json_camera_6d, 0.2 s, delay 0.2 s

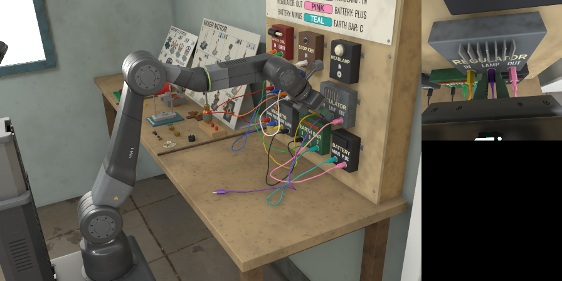R 347 -78 1314, 69 47 55, 42 36 -83, 13. Base. Camera 1541, -6 -91 -42
{"arm": {"position": [0.347, -0.078, 1.314], "rotation": [0.587, -0.808, -0.052, 0.420, 0.358, -0.834], "gripper": 0.013}, "base": [0.000, 0.000, 0.000]}

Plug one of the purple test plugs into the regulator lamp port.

{"arm": {"position": [0.348, -0.079, 1.314], "rotation": [0.580, -0.813, -0.057, 0.420, 0.358, -0.834], "gripper": 0.026}, "base": [0.000, 0.000, 0.000]}
